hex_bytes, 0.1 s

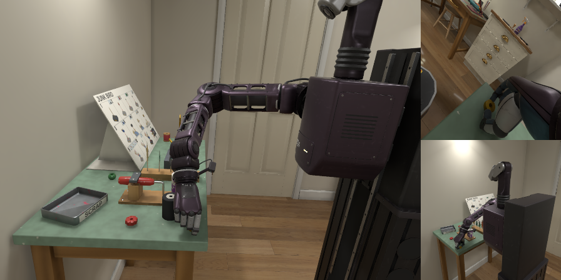R -17 401 515, 0 100 -3, 22 -3 -97, 9, tips 15 23 91, 15 53 92, 6 38 53, -9 36 47, -18 35 42. Base. Camera 400, 2 30 95, 100 -7 0

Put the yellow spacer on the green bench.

800800800800800800E278007DA80D7F382780D800800800800800800800800800800800800
